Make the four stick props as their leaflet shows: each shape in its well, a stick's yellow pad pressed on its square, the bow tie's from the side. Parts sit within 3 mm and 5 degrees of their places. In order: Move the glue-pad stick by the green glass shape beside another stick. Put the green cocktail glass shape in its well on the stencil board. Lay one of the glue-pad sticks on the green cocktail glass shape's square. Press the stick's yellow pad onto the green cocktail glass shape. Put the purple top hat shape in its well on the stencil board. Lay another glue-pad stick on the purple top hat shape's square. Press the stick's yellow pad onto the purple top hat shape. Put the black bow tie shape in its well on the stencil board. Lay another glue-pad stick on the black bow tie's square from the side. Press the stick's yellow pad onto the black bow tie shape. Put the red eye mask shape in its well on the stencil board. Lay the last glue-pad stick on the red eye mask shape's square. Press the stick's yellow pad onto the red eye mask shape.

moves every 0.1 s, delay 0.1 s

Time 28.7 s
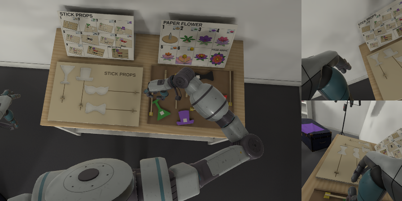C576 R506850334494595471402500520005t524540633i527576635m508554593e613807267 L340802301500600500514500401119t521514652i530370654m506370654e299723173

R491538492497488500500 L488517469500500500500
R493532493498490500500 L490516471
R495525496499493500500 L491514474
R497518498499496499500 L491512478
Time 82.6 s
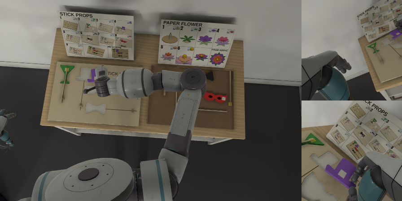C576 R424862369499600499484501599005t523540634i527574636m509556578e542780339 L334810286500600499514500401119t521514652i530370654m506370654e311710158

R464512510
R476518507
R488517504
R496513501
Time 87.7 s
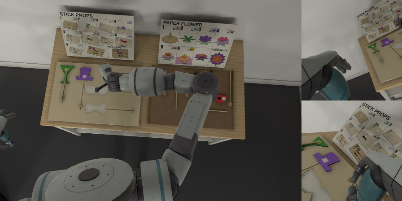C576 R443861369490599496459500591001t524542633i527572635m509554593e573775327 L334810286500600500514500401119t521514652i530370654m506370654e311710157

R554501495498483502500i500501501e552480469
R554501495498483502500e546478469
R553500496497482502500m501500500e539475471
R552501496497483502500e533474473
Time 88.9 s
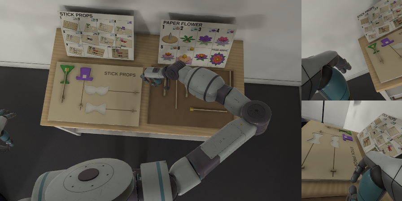C576 R510861361492598480408500538000t525543633i527573636m509555593e613764291 L334810286500600500514500401119t521514652i530370654m506370654e311710158

R553501496496483501500e508503487
R552503496496483500500
R548509496497484500500
R542515496497486499500
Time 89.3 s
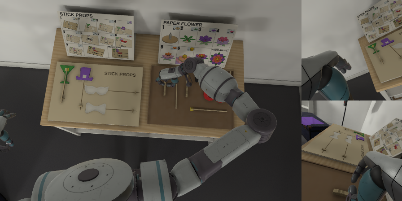C576 R530861359495597476402499517000t525543633i527573636m509554593e616766286 L334810286500600500514500401119t521514652i530370654m506370654e311710158

R530520498497490499500
R518523499498494499500e495506507
R509521499499497499500e495503508
R503514500e496504506
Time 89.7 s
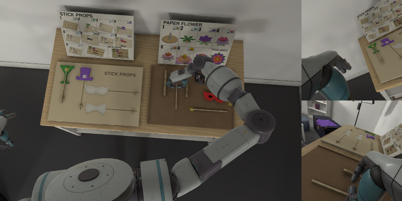C576 R541870358498596473400500504000t525543633i527573636m509554593e614769288 L334810286500600500514500401119t521514652i530370654m506370654e311710158

hold
hold
hold
hold
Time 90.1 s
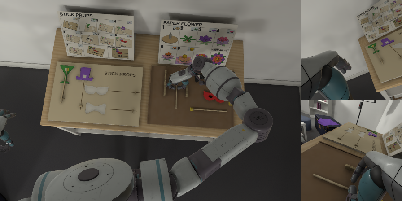C576 R541872358499596473400500504000t525543633i527573636m509554593e614769288 L334810286500600500514500401119t521514652i530370654m506370654e311710158

R500502500500499500500
R500504500
R500505499
R500505499500500499500
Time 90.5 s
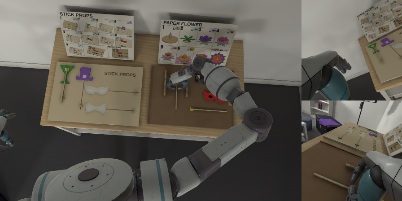C576 R542874357499596473400500503000t525543633i527573636m509554593e614770289 L334810286500600500514500401119t521514652i530370654m506370654e311710158

R500505500
R500504500
R500504500
R500505500
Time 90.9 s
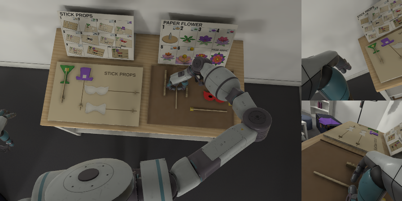C576 R542875357500596473400501503000t525543633i527573636m509554593e613771289 L334810286500600500514500401119t521514652i530370654m506370654e311710158

R500505500
R500505500
R500504500
R500503500
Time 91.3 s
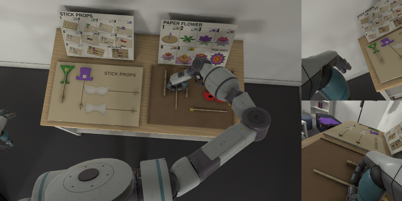C576 R542877357500596473400501503000t525543633i527573636m509554593e613772290 L334810286500600500514500401119t521514652i530370654m506370654e311710158

R500500500
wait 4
Rt499499501
Rt499500501i500499500
Rt499504500i500495500
Rt500505500
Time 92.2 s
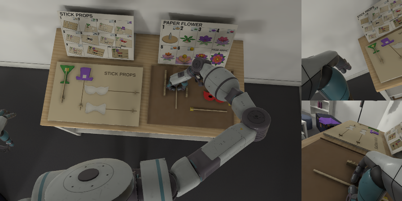C576 R542877357500596473400501503000t524544633i527572636m509554593e613771290 L334810286500600500514500401119t521514652i530370654m506370654e311710158

Ri501495500
Rt500504500i500495500
Rt500500499i500499499
Ri500499498m500500497
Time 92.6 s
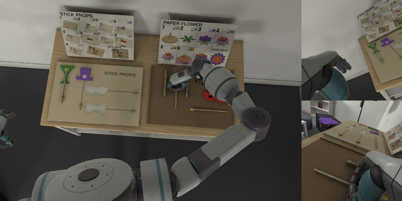C576 R542877357500596473400501503000t524547633i527568636m509554593e613771290 L334810286500600500514500401119t521514652i530370654m506370654e311710158

Rm500499496
Rt500503499i500497499m500499496
R500497500m500500496
R500493500
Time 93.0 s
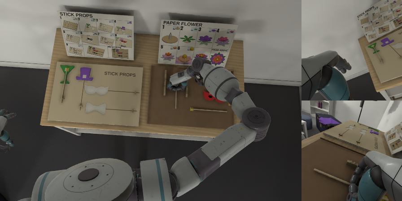C576 R542876357500596473400501503000t524547633i527568635m509554587e613771289 L334810286500600500514500401119t521514652i530370654m506370654e311710158

R500490500m500501498
R500488500
R500487500t501502499m500500499
R500487500
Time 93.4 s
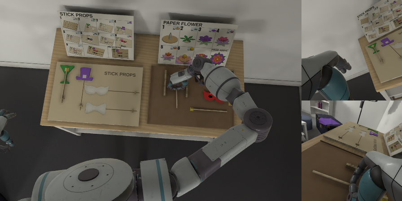C576 R542872357500596473400501503000t524547633i527568635m509555586e614770288 L334810286500600500514500401119t521514652i530370654m506370654e311710158

R500491500
hold
hold
R498493500
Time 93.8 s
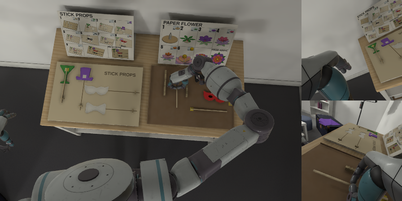C576 R542870357500596473400501503000t524547633i527568635m509555586e615769287 L334810286500600500514500401119t521514652i530370654m506370654e311710158

R495486500
R486482500
R475484498e497494506
R461488498e492495513
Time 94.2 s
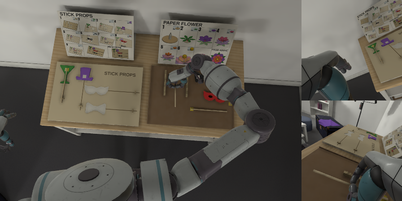C576 R534862357500596473400501503000t524547633i527568635m509555586e614767288 L334810286500600500514500401119t521514652i530370654m506370654e311710158

R452493498e488499518
R447498498e486502520
R446500498500501501500e483503523
R445499498e481504524
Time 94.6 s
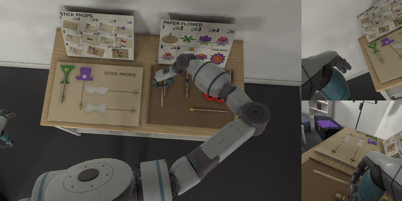C576 R510861356500596472400501504000t524547633i527568635m509555586e608767297 L334810286500600499514499401119t521514652i530370654m506370654e311710158

R445499498e479503525
R446500497e477503526
R446500498500501500500e475502526
R445500497e473503526
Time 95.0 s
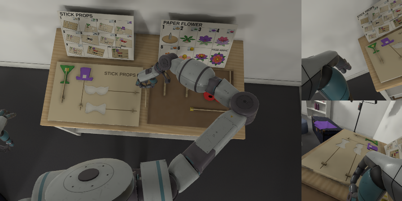C576 R490861356500596472400502504000t524547633i527568635m509555586e598769309 L334810286500600499514500401119t521514652i530370654m506370654e311710158

R445499498e471502526
R446501497e469502526
R446500498501501501500e467501526
R445500498e465501525
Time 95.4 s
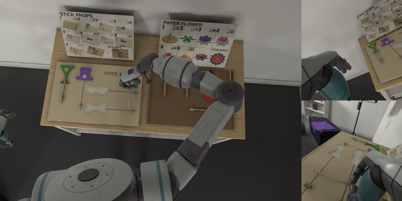C576 R463861355500596472400501505000t524547633i527568635m509555586e583769321 L334810286500600499514499401119t521514652i530370654m506370654e311710158

R446500498e463501524
R446499498500501501500e461501523
R446500497e459502522
R446500497e458501520
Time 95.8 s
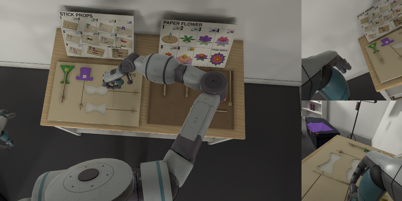C576 R442861354500596472400501506000t524547633i527568635m509555586e566770332 L334810286500600499514499401119t521514652i530370654m506370654e311710158

R445500498e456500519
R445500498501501501500e455500517
R446500497e455501515
R449501498e455502512
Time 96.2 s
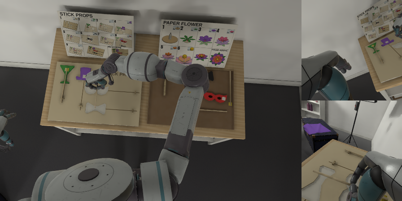C576 R415861353499596472400501506000t524547633i527568635m509555586e546770339 L334810286500600499514499401119t521514652i530370654m506370654e311710158

R453506499e457505509
R462511499
R474517499500501500500
R486517500
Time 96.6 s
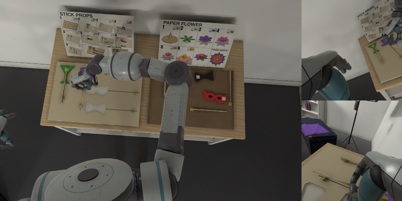C576 R400867353499596471400501507000t524547633i527568635m509555586e530774342 L334810286500600499514499401119t521514652i530370654m506370654e311710158

R495513500501501501500
R499508500
hold
hold
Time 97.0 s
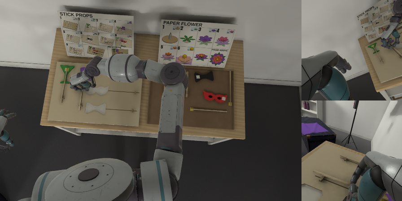C576 R400870353498596472400500508000t524547633i527568635m509555586e528777342 L334810286500600500514500401119t521514652i530370654m506370654e311710158

hold
R500501500
R500503500499500499500
R500504500
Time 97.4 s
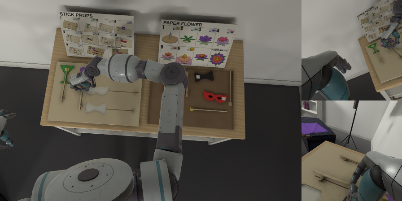C576 R399870353499596472400501508000t524547633i527568635m509555586e528777342 L334810286500600500514500401119t521514652i530370654m506370654e311710158

R500505500
R500505500
R500504500
hold
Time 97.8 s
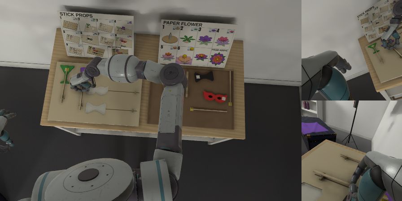C576 R399872353499596471400501508000t524547633i527568635m509555586e527778342 L334810286500600500514500401119t521514652i530370654m506370654e311710158

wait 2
R501500501500501500500
R501501501
R500502500
hold
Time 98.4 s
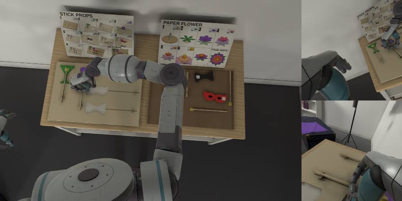C576 R400873353499596472400501509000t524547633i527568635m509555586e528778342 L334810286500600500514500401119t521514652i530370654m506370654e311710158

R500502500
R500503500
hold
hold
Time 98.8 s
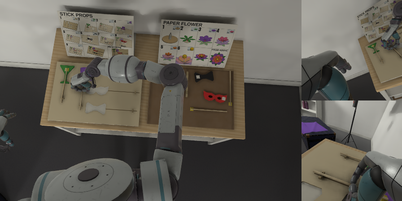C576 R400874353499596472400501509000t524547633i527568635m509555586e527779342 L334810286500600500514500401119t521514652i530370654m506370654e311710158

hold
Ri500498499
Rt500501500i500499500
Rt500499500i500501500
hold
Rt500499500
Rt500497500i499504500m500500502
Rt500494500i499507500m500500504
Rt500494500i499507500m500500503
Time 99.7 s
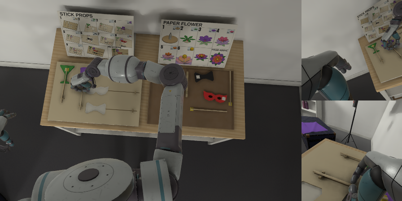C576 R400874353499596472400501509001t524543633i527573635m509554588e527779342 L334810286500600500514500401119t521514652i530370654m506370654e311710158

Rm499500504
Rm499500504
Ri500501500m500500503
R500497501e498494502
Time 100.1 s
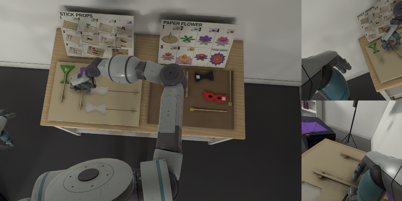C576 R400874353499596472400501509005t524540633i526576636m508554592e527779342 L334810286500600500514500401119t521514652i530370654m506370654e311710158

R500492503t500502500i500499500e499492502
R501490513t500506500i500495500
R502491525t500505500
R502496534t500504500i501495500
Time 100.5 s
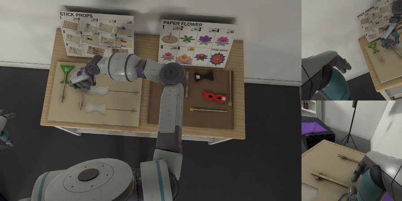C576 R400870358499596472400501509000t524544633i527573636m509554592e527778342 L334810286500600500514500401119t521514652i530370654m506370654e311710158

R501499538t500503500i501495500e488507500
R501502537i501495500
R500503534t500503500i500495500
R501504521t500504500
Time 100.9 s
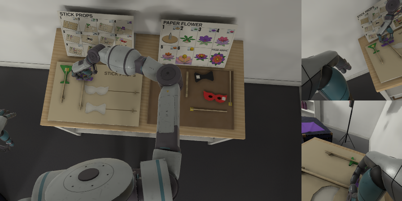C576 R401871375499596471400501509000t524548633i528566636m509554592e522783342 L334810286500600500514500401119t521514652i530370654m506370654e311710158

Rt500504500
Rt500500499i500498499
Rt501501499i501497498m500500497
R500500500m500500496
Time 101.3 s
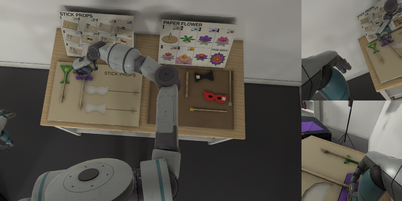C576 R401871376499596471400501509000t524548633i528565635m509554591e521783341 L334810286500600500514500401119t521514652i530370654m506370654e311710158

R499501501m500500496
R499502501t500502499m500500496
R500503500
R500504500
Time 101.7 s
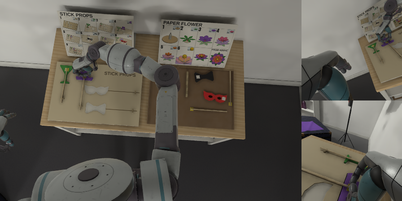C576 R401872376499596471400501508000t524549633i528565635m509554586e521784341 L334810286500600500514500401119t521514652i530370654m506370654e311710158

R500505500m500500499
R500505500
R500506500
R500507500
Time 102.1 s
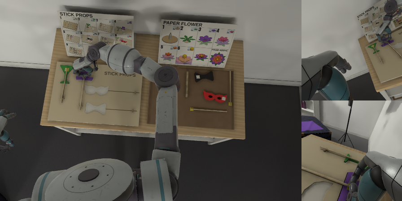C576 R401873376499596472400501509000t525549632i528565635m509554585e520785341 L334810286500600500514500401119t521514652i530370654m506370654e311710158

hold
R500507499
hold
R500507500499500499500
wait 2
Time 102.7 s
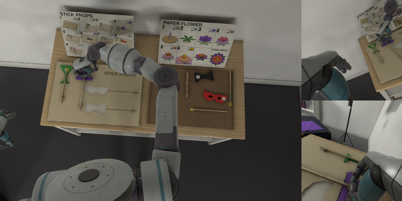C576 R401873376499596471400502509000t525549631i528565635m509554585e520785341 L334810286500600500514500401119t521514652i530370654m506370654e311710158

R501496499e503493502
R503486499500501500500e508486503
R510476501501502500500t500497500i499503500m500500502e517481502
R520473500501504500500t500489502i498513500m500500505e527478501
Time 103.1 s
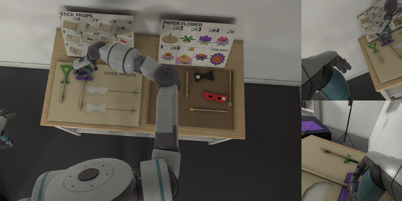C576 R402869376499596472400502510000t524549633i528565635m509554586e524780342 L334810286500600500514500401119t521514652i530370654m506370654e311710158

R535480500501507500500t500485502i498515500m500500507e541478499
R547488500501510500500t500486502i498515500m500500503e551480495
R553494501502511500500i499509500m500500503e555481490
R555498501502511500500t500497499e553482487
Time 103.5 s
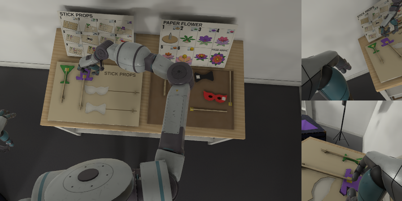C576 R418861376496597475402502522015t524533635i526582635m509554592e544770340 L334810286500600500514500401119t521514652i530370654m506370654e311710157

R555501500501511500500e551483485
R555500500501512499500
R554499501502512499500
R555500501502511499500e543483480
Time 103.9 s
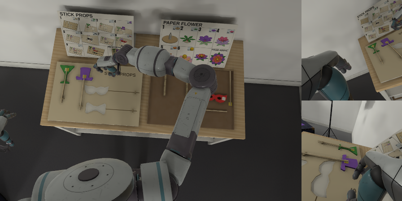C576 R444861377492598480409501541018t524532634i525585635m509554593e566762332 L334810286500600500514500401119t521514652i530370654m506370654e311710157

R555501501502511499500e541483478
R555500501502511498500e540485476
R554500500501511498500e538486475
R554501500501512498500e536488474
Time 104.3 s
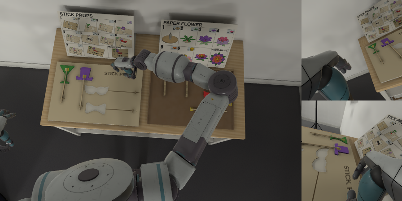C576 R466861377491598484416501554018t524532634i525585635m509554593e584756322 L334810286500600500514500401119t521514652i530370654m506370654e311710158

R555500501502512498500e536491471
R555500501502511498500e534494470
R554500501502511498500
R554501500501512498500e536509463
